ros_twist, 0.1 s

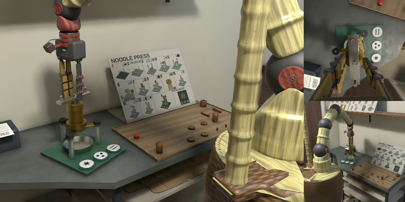R 576 396 1026, 0 1 -100, -86 -52 -1, 42. Base. Camera -429 566 1372, 85 -39 -35, -41 -91 1

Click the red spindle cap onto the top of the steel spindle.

twist: {linear: {x: -0.031, y: -0.034, z: 0.115}, angular: {x: -0.01, y: 0.01, z: -0.15}}
gripper: {position: 0.042}
cmd_vel: {linear: {x: 0.000, y: 0.000}, angular: {z: 0.00}}
